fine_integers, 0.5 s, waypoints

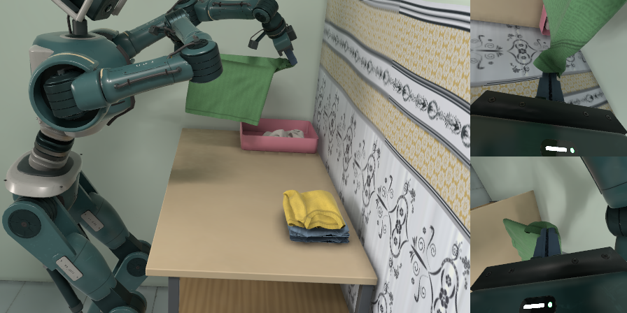R 304 245 351, 12 80 -59, -1 60 80, 3. L 641 237 356, 53 38 -76, -8 91 40, 3. Base. Camera 340 -1358 646, 8 93 -37, 100 -6 6
30403,24521,35058,644,27057,13560,256,64108,23732,35647,553,25124,5597,258,0,0,0

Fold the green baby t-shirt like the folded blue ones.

31632,23754,33912,603,25880,16145,0,62839,22671,34484,597,24652,8859,565,0,-3,0
